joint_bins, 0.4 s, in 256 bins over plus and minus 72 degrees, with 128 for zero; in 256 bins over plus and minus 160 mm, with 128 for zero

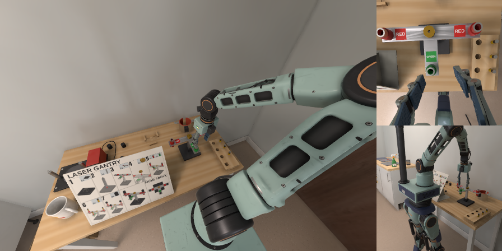R joints -85 -43 -91 135 -56 52 17, 358 -119 237, 12 3 -99, 22 -98 0, 66. Torso joints 446. Base. Camera -5 105 784, 65 -27 -71, -38 -93 0

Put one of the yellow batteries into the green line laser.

138 119 113 121 118 127 116 126 128 128 128 128
